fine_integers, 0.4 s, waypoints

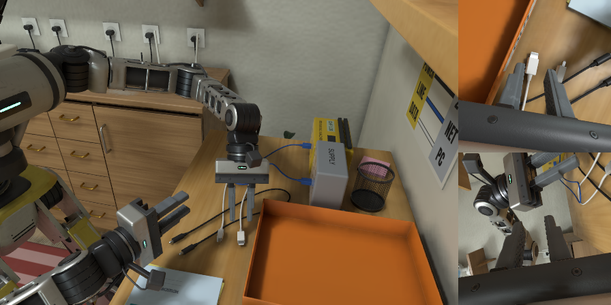R 430 72 129, 29 96 1, 0 1 -100, 26. L 521 158 62, 18 -42 -89, -92 -39 0, 26. Base. Camera 695 -318 552, -33 77 -55, 92 40 1
43044,7212,12914,-15449,2293,-2267,2572,52126,15796,6189,23580,-15618,5668,2572,0,0,0

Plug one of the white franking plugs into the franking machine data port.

43039,7226,12905,-15449,2294,-2263,2572,52340,15699,2005,23591,-15602,5680,2572,3,1,0
